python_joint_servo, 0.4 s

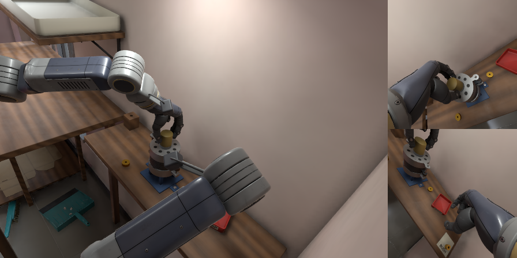R joints 20 37 -3 82 25 -89 -35, 578 -284 153, 0 0 -100, 92 40 0, 25, tips 15 19 124, 15 74 125, 6 44 74, -10 40 66, -21 39 60. L joints -5 61 -53 61 18 -79 50, 628 -44 168, 0 0 -100, -100 0 0, 31, tips 15 -24 124, 23 -71 125, 6 -69 125, -10 -40 66, -21 -39 60. Torso joints 650. Base. Camera 268 -427 587, 63 51 -59, 70 -70 16
right.servo_j([0.351, 0.650, -0.044, 1.429, 0.434, -1.561, -0.612])
right.gripper.move(0.025)
right.move_thumb(0.015, 0.019, 0.124)
right.move_index(0.015, 0.074, 0.125)
right.move_middle(0.006, 0.044, 0.074)
right.move_ring(-0.010, 0.040, 0.066)
right.move_little(-0.021, 0.039, 0.060)
left.servo_j([-0.085, 1.067, -0.920, 1.059, 0.306, -1.372, 0.872])
left.gripper.move(0.031)
left.move_thumb(0.015, -0.024, 0.124)
left.move_index(0.023, -0.071, 0.125)
left.move_middle(0.006, -0.069, 0.125)
left.move_ring(-0.010, -0.040, 0.066)
left.move_little(-0.021, -0.039, 0.060)
torso.move(0.650)
base.move(0.000, 0.000, 0.000)

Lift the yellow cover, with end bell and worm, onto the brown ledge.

right.servo_j([0.351, 0.649, -0.044, 1.430, 0.434, -1.562, -0.613])
right.move_little(-0.021, 0.039, 0.059)
left.servo_j([-0.089, 1.099, -0.902, 1.074, 0.320, -1.415, 0.859])
left.gripper.move(0.014)
left.move_thumb(0.016, -0.036, 0.121)
left.move_index(0.023, -0.064, 0.124)
left.move_middle(0.006, -0.063, 0.123)
left.move_ring(-0.010, -0.040, 0.062)
left.move_little(-0.020, -0.040, 0.055)
